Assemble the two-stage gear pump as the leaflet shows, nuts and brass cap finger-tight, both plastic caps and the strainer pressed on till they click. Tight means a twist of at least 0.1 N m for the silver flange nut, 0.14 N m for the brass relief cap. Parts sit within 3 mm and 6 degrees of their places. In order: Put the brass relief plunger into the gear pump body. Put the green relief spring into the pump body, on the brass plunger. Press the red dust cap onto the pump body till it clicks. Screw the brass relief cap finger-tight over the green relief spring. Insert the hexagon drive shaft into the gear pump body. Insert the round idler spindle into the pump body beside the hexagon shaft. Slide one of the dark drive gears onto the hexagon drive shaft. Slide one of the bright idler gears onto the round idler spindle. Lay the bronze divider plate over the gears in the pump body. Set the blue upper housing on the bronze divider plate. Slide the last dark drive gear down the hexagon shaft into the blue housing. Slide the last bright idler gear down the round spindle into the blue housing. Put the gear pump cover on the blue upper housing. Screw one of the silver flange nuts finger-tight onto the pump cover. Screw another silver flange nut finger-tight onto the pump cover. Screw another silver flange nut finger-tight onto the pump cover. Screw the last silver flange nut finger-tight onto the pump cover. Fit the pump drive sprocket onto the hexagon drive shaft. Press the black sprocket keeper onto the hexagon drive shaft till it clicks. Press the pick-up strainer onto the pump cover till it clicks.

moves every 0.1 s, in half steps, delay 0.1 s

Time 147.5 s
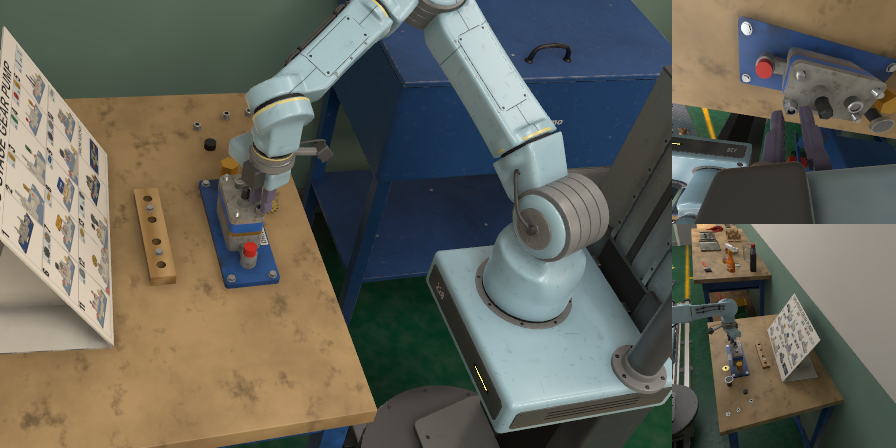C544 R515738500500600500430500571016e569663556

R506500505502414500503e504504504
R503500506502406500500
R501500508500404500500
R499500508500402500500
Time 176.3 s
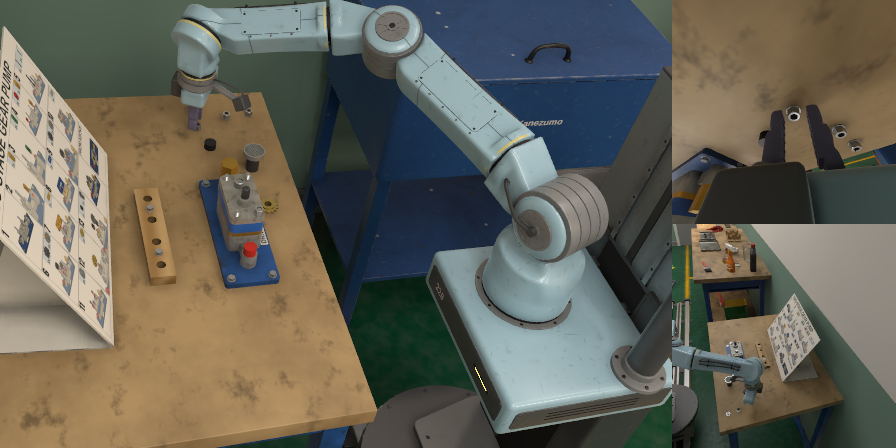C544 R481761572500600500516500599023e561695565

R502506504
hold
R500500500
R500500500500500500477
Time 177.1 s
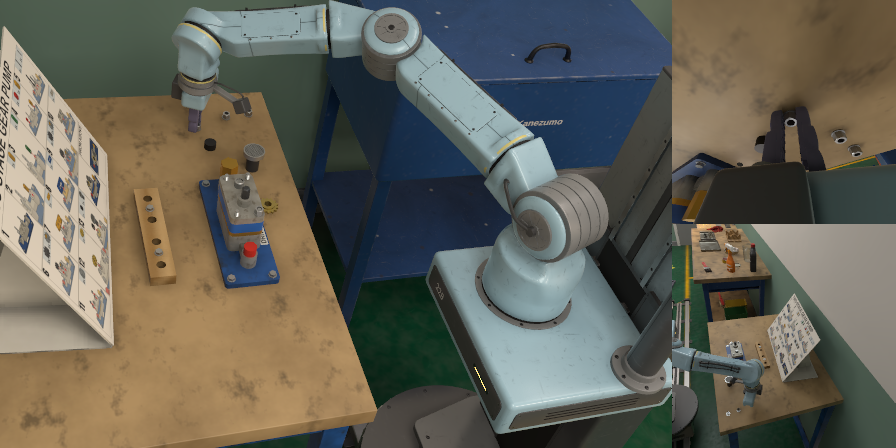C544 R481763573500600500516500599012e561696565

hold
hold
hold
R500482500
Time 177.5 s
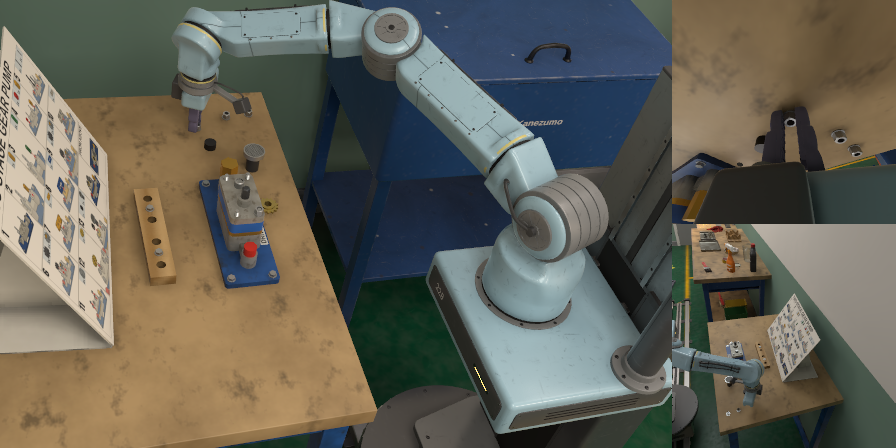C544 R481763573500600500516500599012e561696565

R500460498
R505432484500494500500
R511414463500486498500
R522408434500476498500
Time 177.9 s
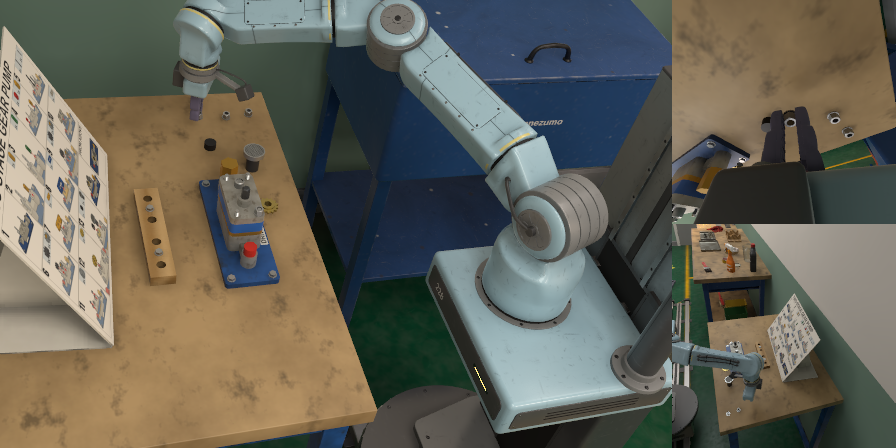C544 R482752570500600500513500599012e562690564

R531418408500466500500
R536444389500460500500
R539474381498456498500
R539492379498454498500e510478497
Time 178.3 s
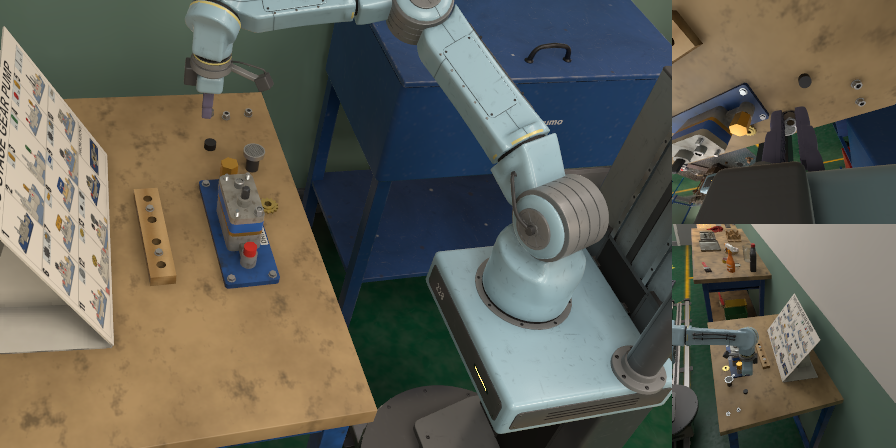C544 R488737550500600501487499599012e567675563

R539498381500456500500
R536500395500462500500
R528502410498468500500
R522502434498476500500
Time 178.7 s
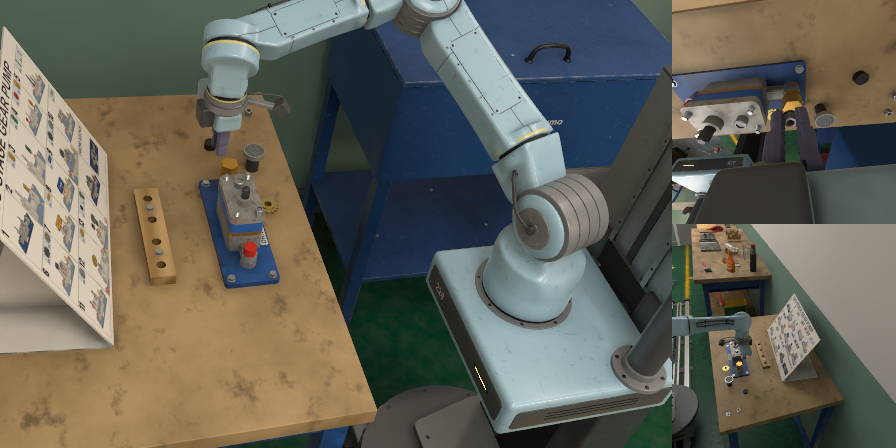C544 R496737526500600501458499591012e568670561

R514500455498484500500
R508500475500490500500
R505502486500494500500
R503504492
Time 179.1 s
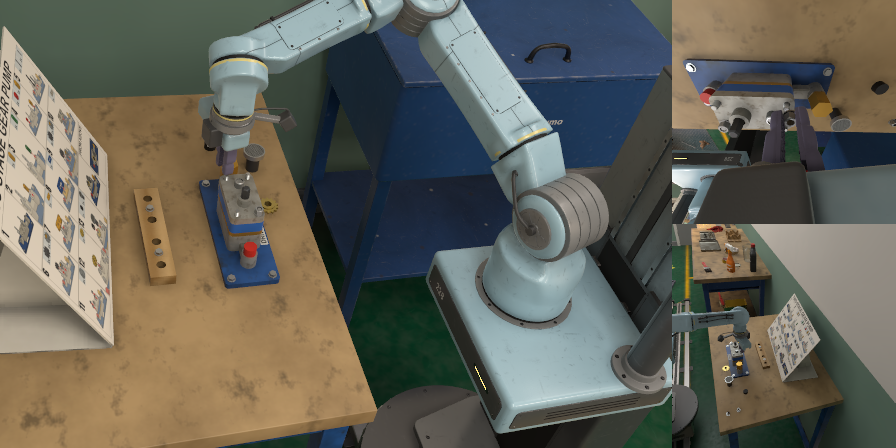C544 R499737517500600501448500585012e567669559

R500506498
hold
hold
hold
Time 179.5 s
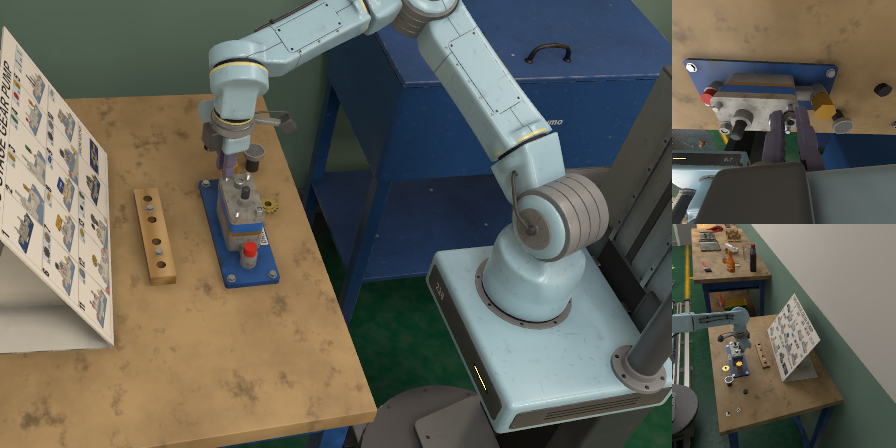C544 R499738517500600500448500585012e567669559

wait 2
R500502500
R500506500
R500508500
R500510500
R500512500
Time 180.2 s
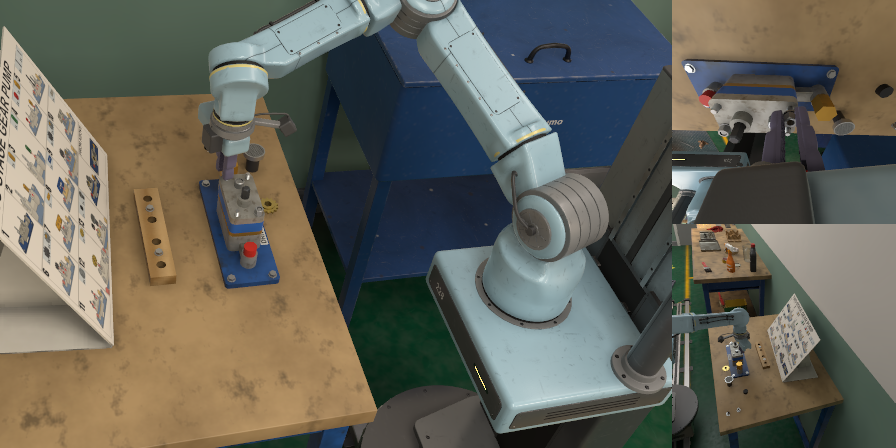C544 R499739517500600500448500585012e566670559

R500514500
hold
R500502500
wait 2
R498502500500534500500
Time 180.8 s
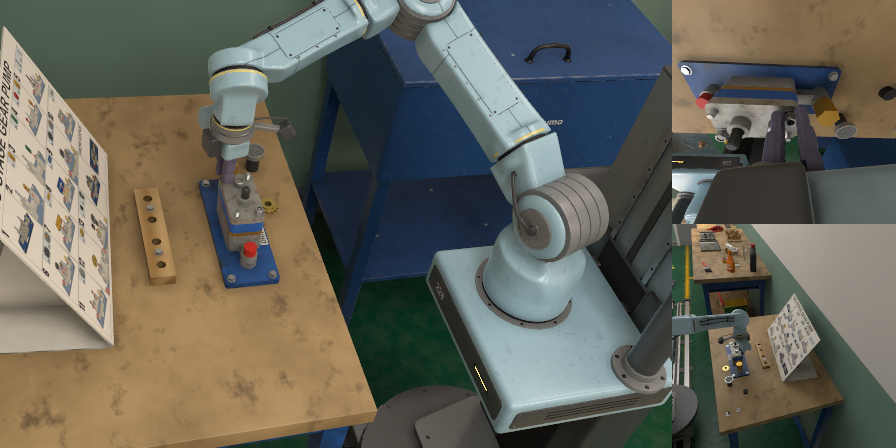C544 R499741517500600500448500585012e566671559

R496502502500570500500e496508502
R494502503500590500500
R494502503500598500500
R495502506500602500500
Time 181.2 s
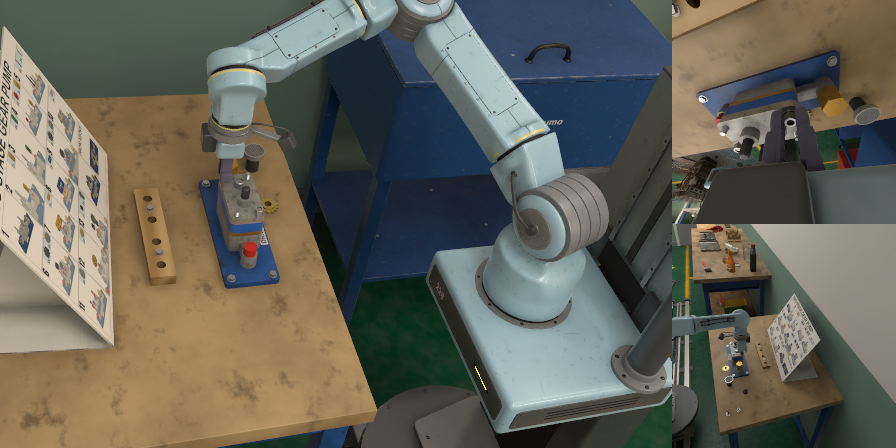C544 R498741517500600500487500599012e566672559

R495502506500602500500e498508502
R497502506500602500500
R499502506500602500500
R499502506500600500500
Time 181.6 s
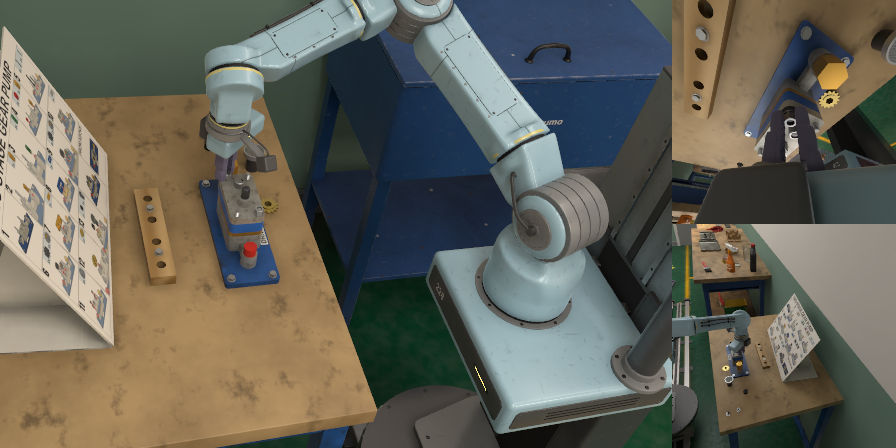C544 R497741518500600501560500580012e565673560

R501502506500598500500
R501502506500588500500e501508506
R502502504500566500500
R502502502500540500510
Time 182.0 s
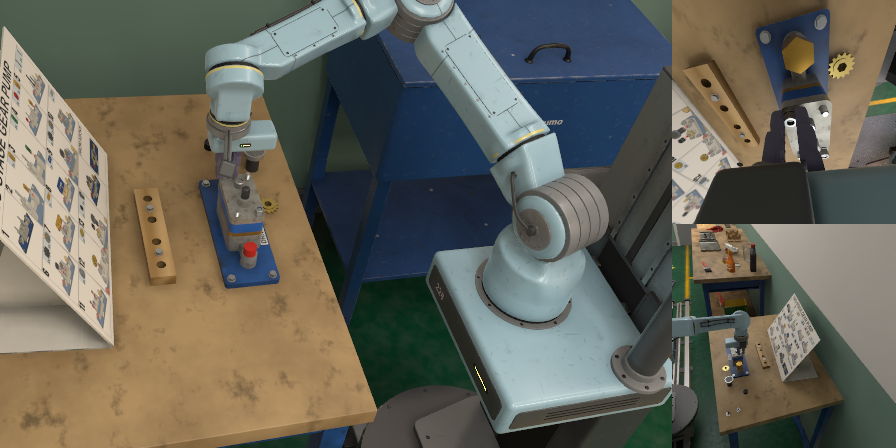C544 R498741519500600501598500521012e566673560

R500502500500518500507
hold
hold
R500500500500494500500
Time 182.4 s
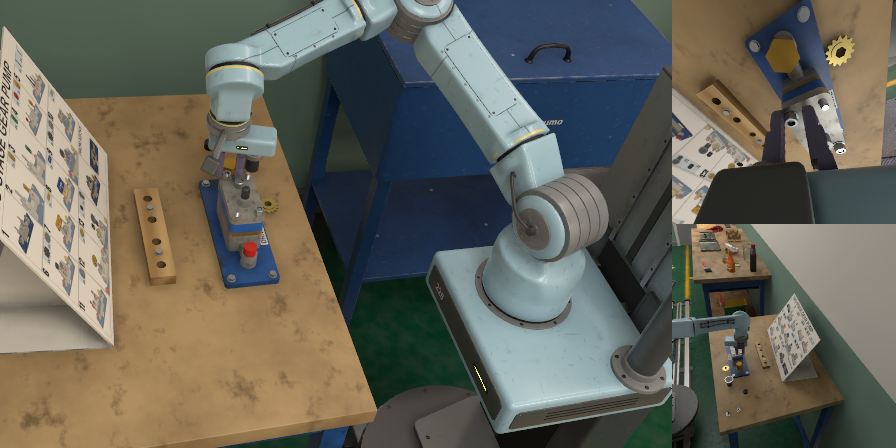C544 R498741520500600501600500503019e566673561

R496500498500474500500
R494500495500450500500
R495500493500426500500
R497500492500408500500
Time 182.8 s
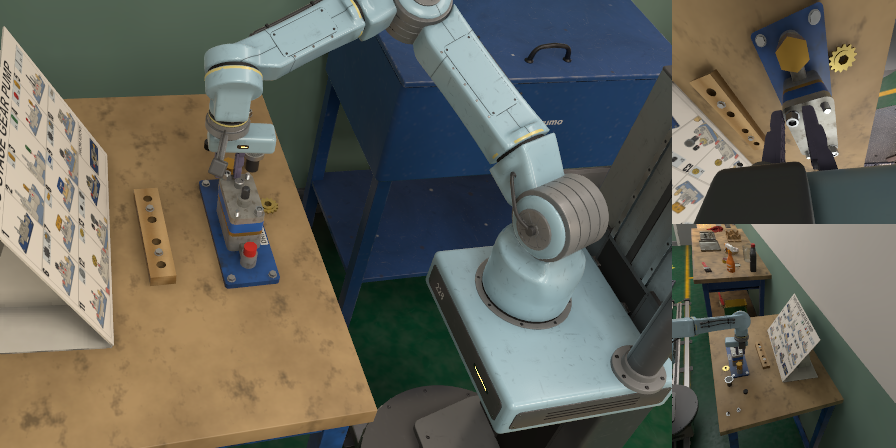C544 R497741519500600501597500522019e565673560

R501500492500400500500e496502498
R503500492500400500500e498502500
R505500492500398500500e500496498
R507500493500398500500e500496498
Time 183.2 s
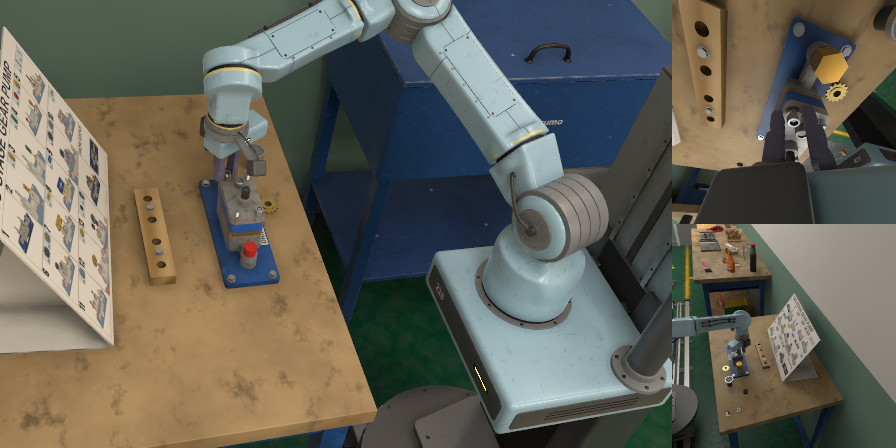C544 R497741518500600500559500581019e565673559

R509500495500398500500e502498500
R508500497500398500500e502498500
R506500497500404500500e504496500
R504500500500424500500
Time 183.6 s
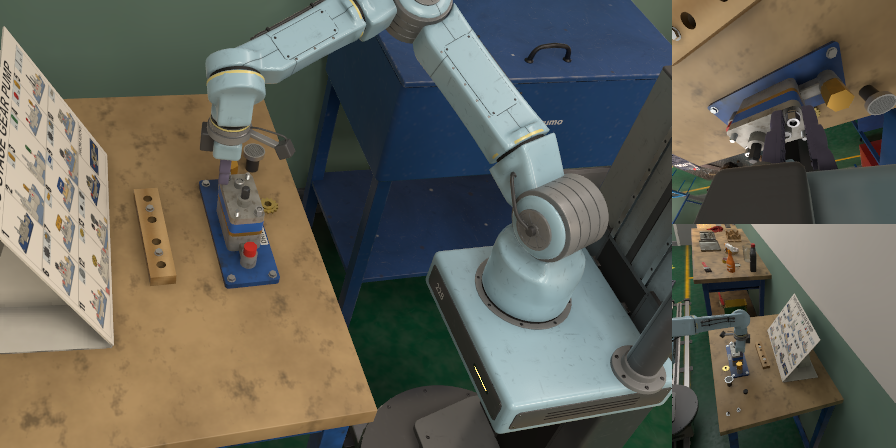C544 R498741516500600500486500599019e565672559

R502498504500448500481
R502498504500474500500
hold
R500500502
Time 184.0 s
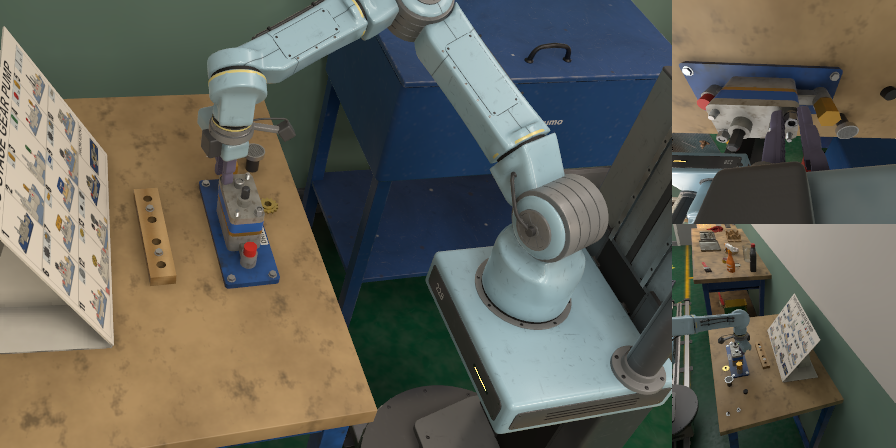C544 R499741517501600500447500585013e566671559

hold
hold
R500500500500508500500
R498500502500538500500
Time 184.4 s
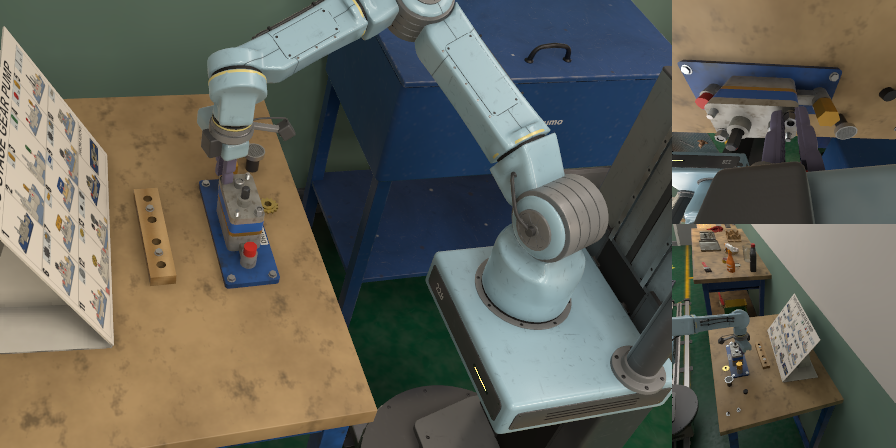C544 R499741517501600500447500585012e566671559

R496500502500570500500
R496500504502590500500e496506502
R496500504502598500500
R495500506500600500500
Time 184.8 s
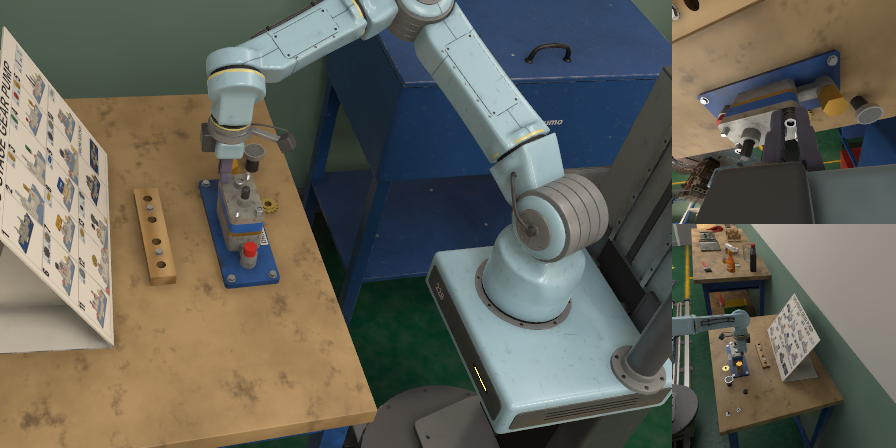C544 R498741517500600500490500599012e566672559

R497500506500602500500
R497500506500602500500
R499500506500602500500e500508504
R499500506500600500500
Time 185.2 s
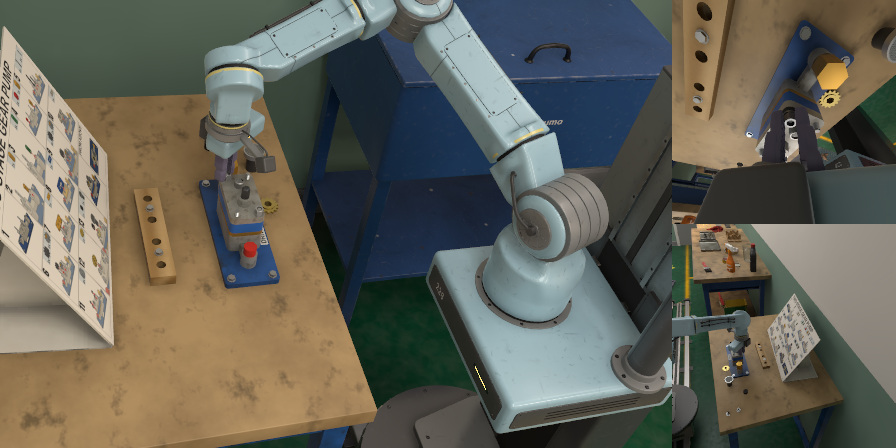C544 R497741518500600501553499585012e565672559

R501500506500596500500
R502500504500586500500
R502500504500562500500
R502500502500538500510
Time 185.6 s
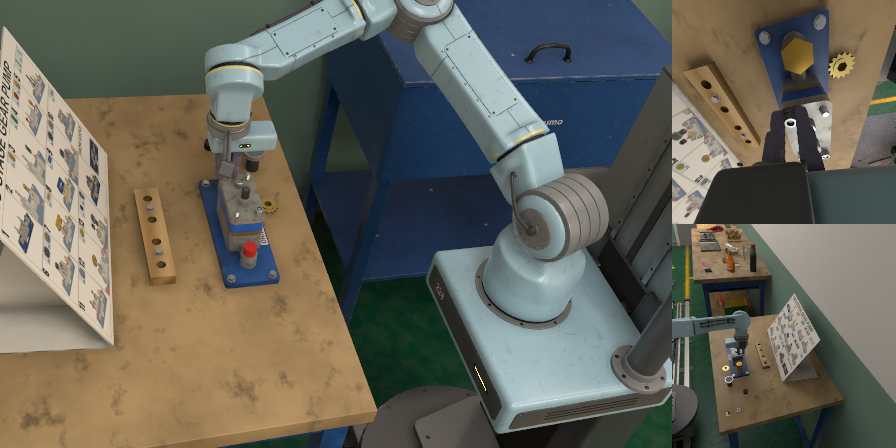C544 R498741520500600501598499521012e566673560

R500500500500518500507
hold
hold
R500500500498492500500
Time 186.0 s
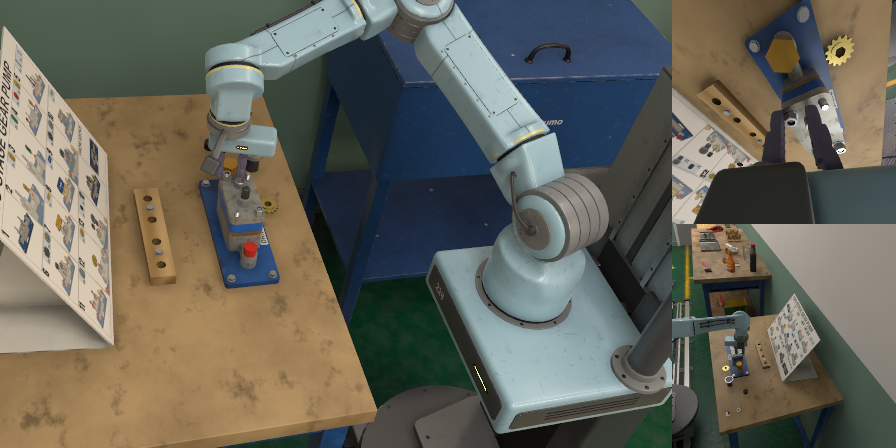C544 R498741520500600501600500503022e566673560

R496500498498472500500
R494500495500448500500
R495500491500422500500
R499500492500406500500e494502495
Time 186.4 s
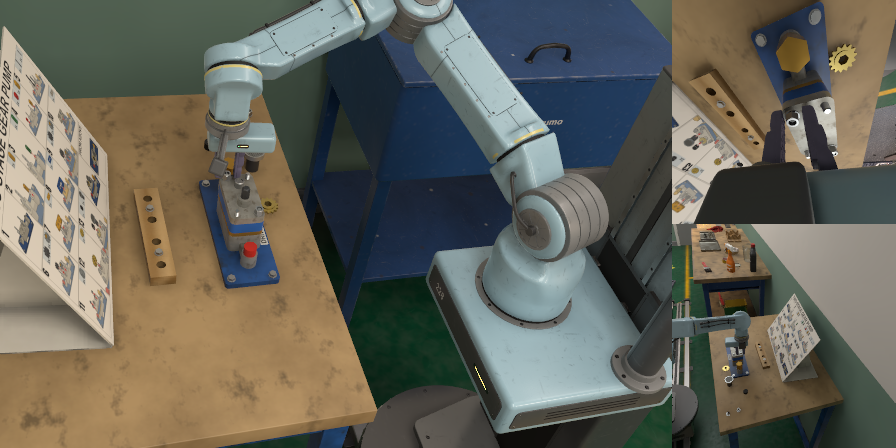C544 R497741519500600500597500523019e565673560

R501500492500400500500e496502498
R503500492500398500500e498500498
R505500492500400500500e500496498
R507500493500400500500e502496500
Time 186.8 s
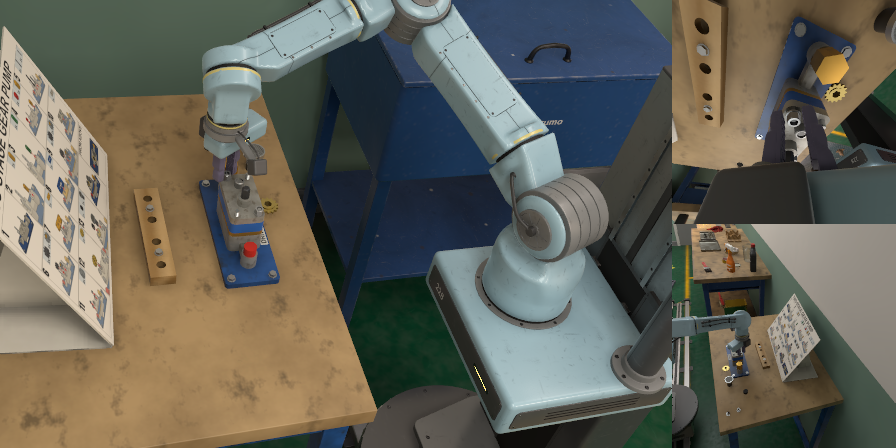C544 R497741517500600500557500582019e565673559

R507500495500398500500e502496500
R508500497500398500500
R508500499500406500500
R504500502500428502500
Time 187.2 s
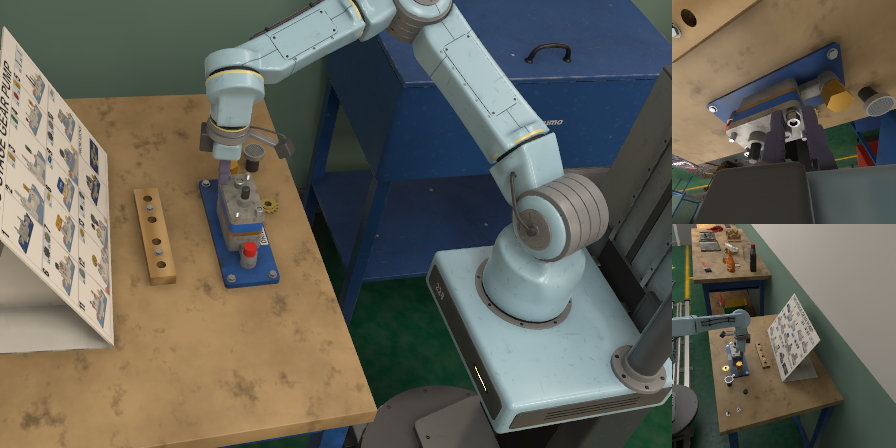C544 R498741516501600500484500599019e565672559

R502500504500452502481
R500500502500476500500
R500500502
hold
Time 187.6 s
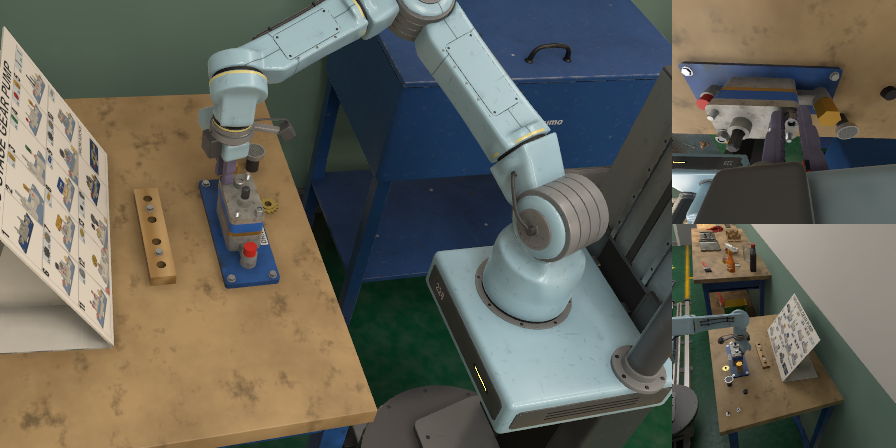C544 R499741517500600500448500585013e566671559

hold
hold
R500500500500510500500
R498500502500542500500
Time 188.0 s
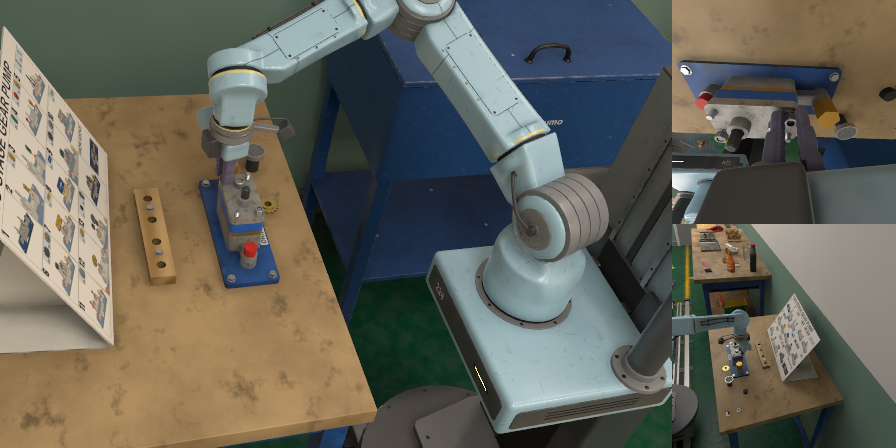C544 R499741517501600500447500585012e566671559

R496500502500572500500e498506502
R496500504500590500500
R496500504500598500500
R495500506500602500500e498504500
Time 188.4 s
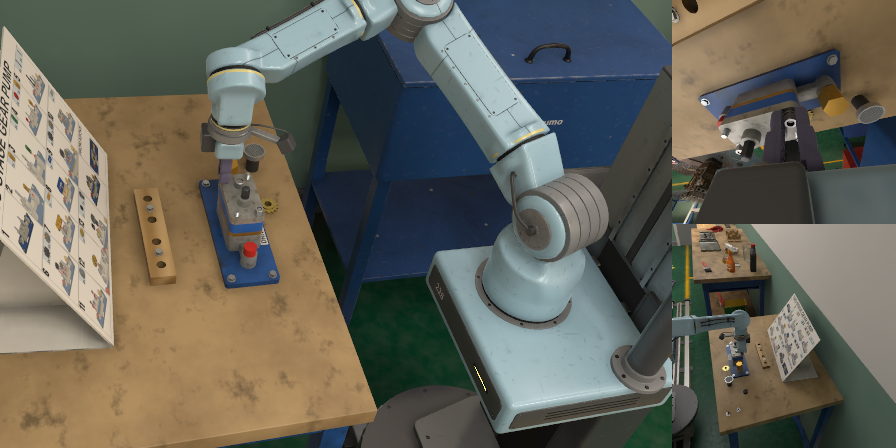C544 R498741517500600500491500600012e566672559

R497500506500602498500
R497500506500600498500
R499500506500602500500e500504504
R501500506500600500500
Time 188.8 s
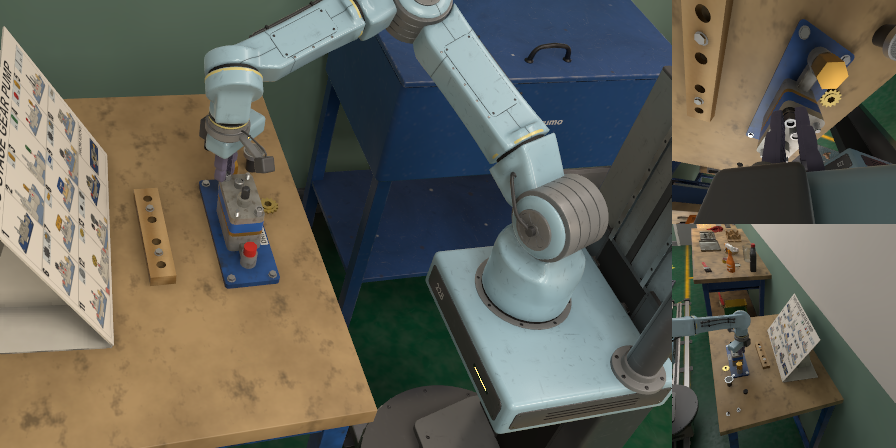C544 R497741518500600500562500578012e565672559

R501500506500596500500
R502500504500584500500
R502500502500560500500e502506504
R502500502500534500500
